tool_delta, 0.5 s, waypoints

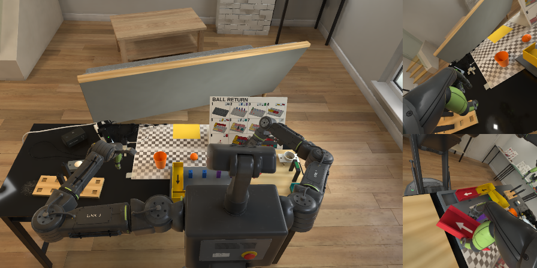R 282 1122 912, 2 100 -2, -79 0 -62, 46, tips 15 16 124, 24 77 125, 6 77 125, -10 42 56, -22 41 51. L -306 1020 815, 0 100 1, 4 1 -100, 19, tips 15 -23 124, 15 -70 125, 7 -43 74, -10 -40 66, -22 -39 59. Base. Camera 1247, 3 71 70, 100 -5 0

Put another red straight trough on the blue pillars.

R463551493500500568485t502532492i499484497m500484495r500502499l500501499 L500500500500500500499t500500499i500500501m500500500r500500500l500500500 B500500500
